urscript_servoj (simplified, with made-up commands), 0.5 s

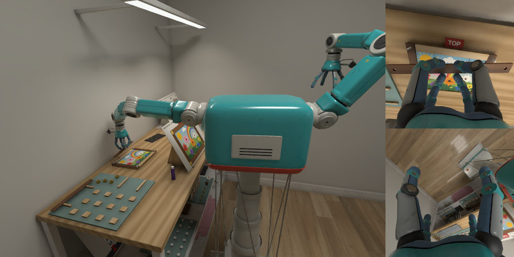R joints 18 146 1 107 -31 93 105, 279 -395 464, 0 0 -100, 0 100 0, 126, tips 0 -73 123, 72 0 123, 0 72 123, -72 0 123. L joints 15 97 -52 54 -59 66 1, 241 793 84, -1 -1 -100, 71 70 -1, 26, tips 0 20 122, 21 0 123, 0 -20 122, -19 0 122. Torso joints 521. Base. Camera -889 111 654, 92 17 -35, 17 -99 -4
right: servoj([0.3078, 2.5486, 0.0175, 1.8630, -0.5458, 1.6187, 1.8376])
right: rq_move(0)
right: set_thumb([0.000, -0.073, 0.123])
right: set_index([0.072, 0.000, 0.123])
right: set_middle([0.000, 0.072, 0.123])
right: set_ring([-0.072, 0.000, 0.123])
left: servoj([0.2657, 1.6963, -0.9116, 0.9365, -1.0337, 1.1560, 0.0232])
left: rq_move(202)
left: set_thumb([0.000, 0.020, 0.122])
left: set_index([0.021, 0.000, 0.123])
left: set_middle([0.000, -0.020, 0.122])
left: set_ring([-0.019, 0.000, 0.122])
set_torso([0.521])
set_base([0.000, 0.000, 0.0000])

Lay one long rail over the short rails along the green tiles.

right: servoj([0.3066, 2.5488, 0.0181, 1.8625, -0.5457, 1.6184, 1.8374])
left: servoj([0.1201, 1.9845, -0.9333, 1.4851, -0.9428, 0.9008, 0.1952])
left: rq_move(232)
left: set_thumb([0.000, 0.014, 0.120])
left: set_index([0.010, 0.000, 0.119])
left: set_middle([0.000, -0.010, 0.118])
left: set_ring([-0.010, 0.000, 0.118])
set_base([0.000, 0.000, -0.0002])
